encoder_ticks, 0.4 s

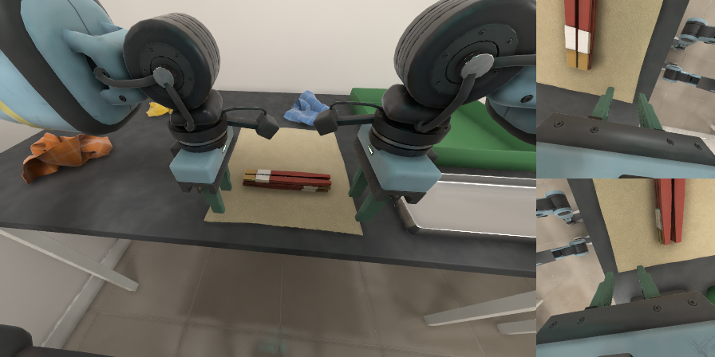R joints 153 36 -95 116 -68 90 -11, 446 -126 69, 0 -1 -100, 100 0 0, 40. L joints 149 34 -93 116 -71 90 -8, 448 112 56, 1 -1 -100, -100 -1 -1, 40. Torso joints 213. Base. Head 6 46. Camera 253 8 311, 69 7 -72, 10 -100 0
3794,2453,962,3365,1277,3074,1922,40,3748,2434,991,3365,1242,3072,1955,40,213,0,0,2048,2113,2570

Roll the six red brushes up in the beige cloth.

3754,2442,943,3403,1230,3033,1963,40,3721,2440,976,3403,1208,3047,1982,40,213,0,0,2048,2113,2570
